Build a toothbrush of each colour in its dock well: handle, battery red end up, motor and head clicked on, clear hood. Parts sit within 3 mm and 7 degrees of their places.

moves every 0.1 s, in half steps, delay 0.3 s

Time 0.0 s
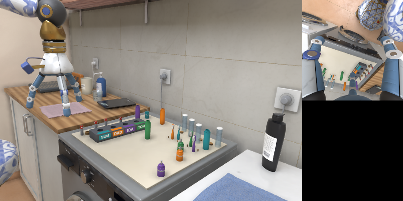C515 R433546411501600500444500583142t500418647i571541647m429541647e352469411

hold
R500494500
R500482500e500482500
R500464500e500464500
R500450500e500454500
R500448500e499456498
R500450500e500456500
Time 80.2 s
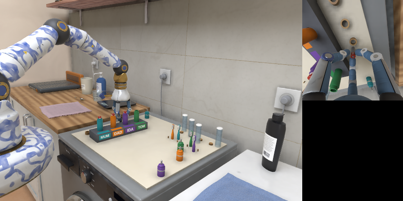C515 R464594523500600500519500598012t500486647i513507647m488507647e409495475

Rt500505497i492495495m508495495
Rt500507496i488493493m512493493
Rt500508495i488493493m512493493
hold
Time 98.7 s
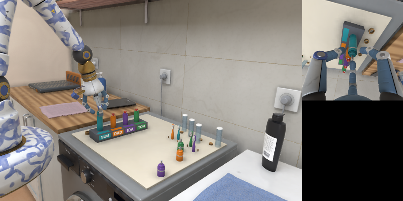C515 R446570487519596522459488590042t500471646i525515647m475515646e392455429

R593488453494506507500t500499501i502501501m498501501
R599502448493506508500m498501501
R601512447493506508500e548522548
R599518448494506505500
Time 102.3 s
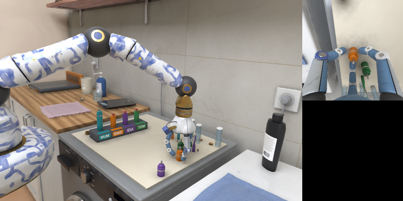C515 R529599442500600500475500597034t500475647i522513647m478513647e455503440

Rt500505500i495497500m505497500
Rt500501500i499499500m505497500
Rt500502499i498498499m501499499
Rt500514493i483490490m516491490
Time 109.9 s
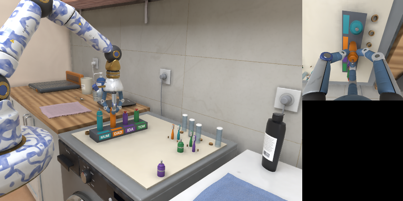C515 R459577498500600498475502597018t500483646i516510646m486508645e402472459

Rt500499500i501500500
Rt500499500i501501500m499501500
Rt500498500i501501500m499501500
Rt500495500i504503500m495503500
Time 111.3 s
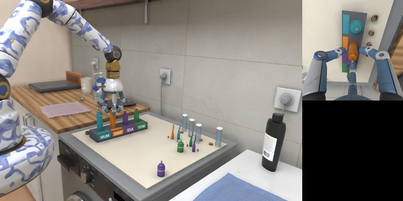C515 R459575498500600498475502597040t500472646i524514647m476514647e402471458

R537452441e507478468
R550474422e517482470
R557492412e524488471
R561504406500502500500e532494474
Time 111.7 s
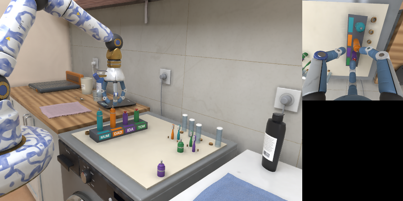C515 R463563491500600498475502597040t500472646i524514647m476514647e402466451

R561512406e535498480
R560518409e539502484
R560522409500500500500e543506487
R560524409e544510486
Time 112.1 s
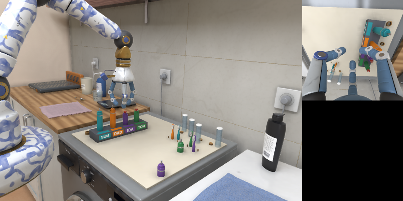C515 R475563472500600499476501597040t500472646i524514647m476514647e408464446

R560528409502502499500e549514486
R558530410
R556530411
R557534412
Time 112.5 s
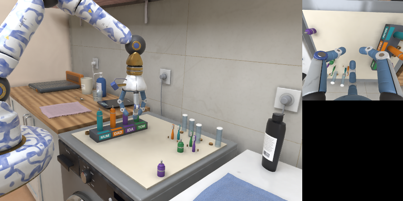C515 R489569450499600500476500597040t500472646i524514647m476514647e418467443

R557536412500502500500
R557538412
R554540416e561536479
R546538428501502497500e553534480
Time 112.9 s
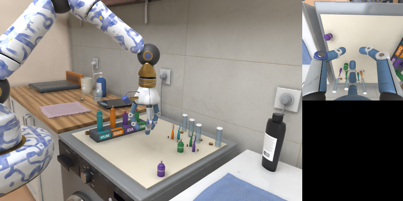C515 R500575434499600500477500597040t500472646i524514647m476514647e430471438

R536534444
R523530463
R511526482
hold
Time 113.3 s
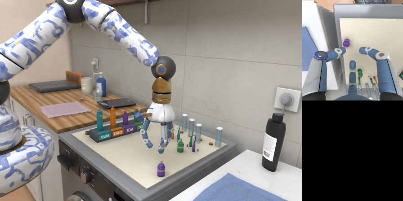C515 R509583419499600500478500598040t500472646i524514647m476514647e442479434

R500504500
hold
hold
R499520498
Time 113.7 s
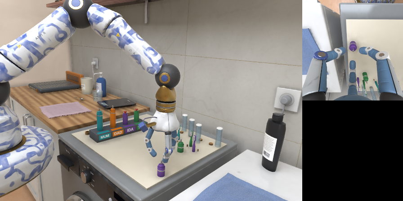C515 R511587416500600500478500598040t500472646i524514647m476514647e444481433

R500540496
R500550496
R499548498
R498538501
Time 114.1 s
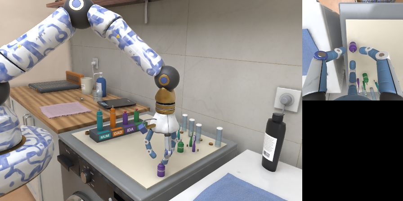C515 R511591416500600500478500597040t500472646i524514647m476514647e446482432

R500526500
R500514500
hold
hold
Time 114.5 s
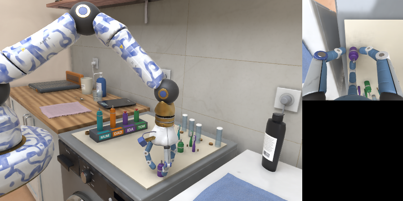C515 R511599416500600500478500598040t500472646i524514647m476514647e449486432

R500498500t500502500i497498500m502499500
Rt500505500i495497500m504498500
hold
Rt500505500i495497500m504497500
Rt500505500i495497500m504497500
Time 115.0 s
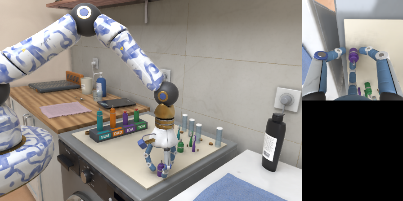C515 R511600416500600500478500598036t500474646i522513647m478513647e450487432

Ri495497500m504497500
Rt500505500i495497500m504498500
Rt500505500i499500500m501500500
Rt500506497i491495495m509496496
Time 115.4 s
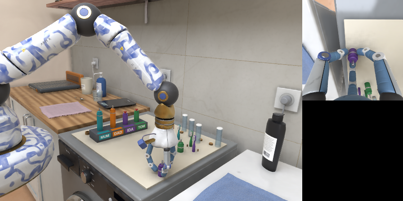C515 R511600416500600500478500598024t500480646i517509647m482510647e450487432

Rt500517490i476486483m524486484
Rt500527482i464479469m536479470
Rt500530480i462478466m538478467
Rt500529481i463479468
hold
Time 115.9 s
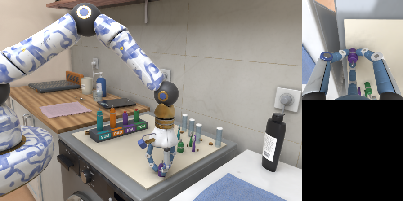C515 R511600416500600500478500598019t500483646i515508646m484509646e450487432

Ri464480469
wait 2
R500484500
R499470503e486488508
R490464522
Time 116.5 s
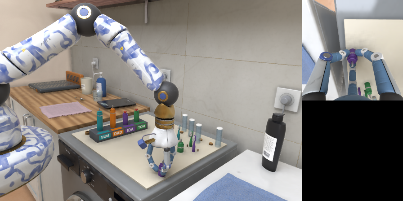C515 R511600416500600500478500598018t500484645i514507645m484509646e450487432

R481464544i463481469
R470466569
R463466583
R458466592500500500500
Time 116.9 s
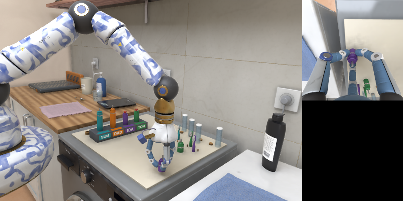C515 R509593420500600500478500598018t500484645i514507645m484509646e445483435

R457468594
R457470594e447480538
R457470594502500499500e448484535
R457472594
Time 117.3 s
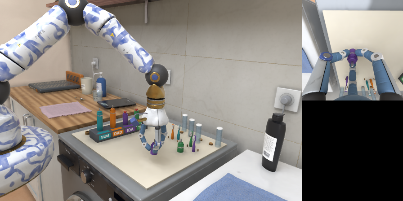C515 R502587436501600500478500598018t500484645i514508645m484509646e434477442

R459472593
R460474595
R458474596500500500500
R458474596e458498528
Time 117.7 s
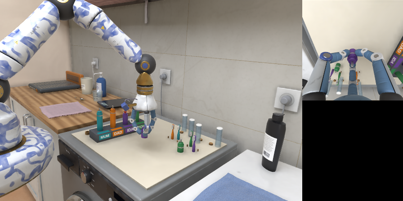C515 R493581456501600501478499598018t500484645i514508645m484509646e424473449

R457476594502500499500e460502529
R460478595t500528482i463482469m537477467e464506527
R457478594502500499500e468508526
R459480593
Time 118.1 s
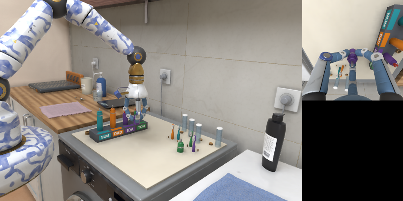C515 R484576476502600501478500598018t500484645i514508645m484509646e415473454

R461484588
R467490577
R475496560502500499500
R485508535
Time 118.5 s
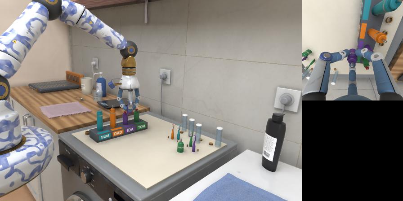C515 R474571498502600501478499598018t500484645i513508645m483509646e409475460

R492516517
R497514503
hold
hold
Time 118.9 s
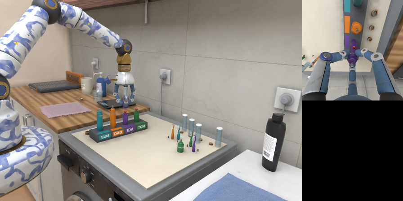C515 R471571507503600502478499598018t500484645i513508645m483509646e407478463

hold
hold
R500504500
R502508499499500498500
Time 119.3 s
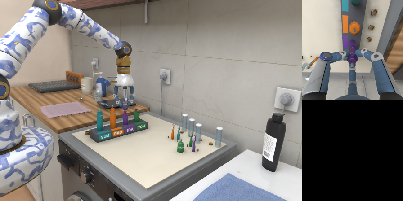C515 R471573507503600502478498598018t500484645i513508645m483509646e407478463

R502512499
R499512498
R499512498
R500510500
R500510500
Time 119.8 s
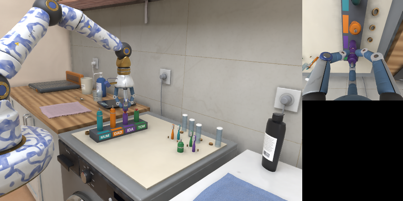C515 R471575507504600502478499598018t500484645i513508645m483509646e408479464

R500510500i463483470m538479467
R500512500
R500512500
R500516500
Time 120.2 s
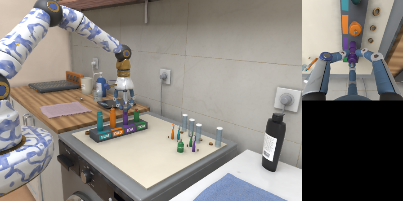C515 R471577507503600502478499598018t500484645i513508645m483509646e408480465

R500518500
R500522500
R497526499t499528482m537479470e499514512
R500520500
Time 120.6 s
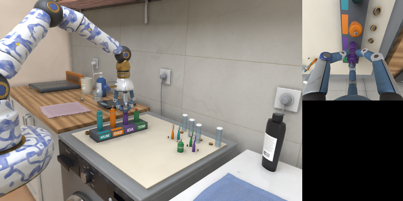C515 R471578507504600503478498598018t500484645i513509645m484509645e408480465

R500522500i465478469m537479470
R502528499
R500532500
R500536500
